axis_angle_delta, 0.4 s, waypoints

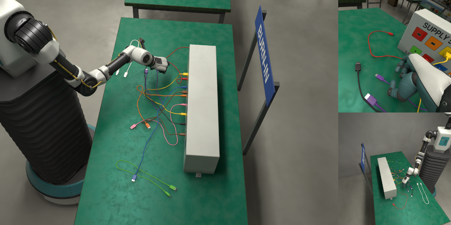R 543 -325 46, 17 24 -96, 78 -62 -1, 12, tips 18 28 106, 18 66 107, 7 44 74, -10 41 66, -21 39 59. Base. Camera -389 -1089 1344, 46 34 -82, 62 -78 3

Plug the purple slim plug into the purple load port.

position: 1.7 2.2 -4.9; rotation: -0.04 -0.02 -1.00 9.5; gripper: 1.2; thumb: 0.0 0.1 0.0; index: 0.0 -0.1 0.0; middle: 0.0 0.0 0.0; ring: 0.0 0.0 0.0; little: 0.0 0.0 0.0
base: 0.0 0.0 0.0
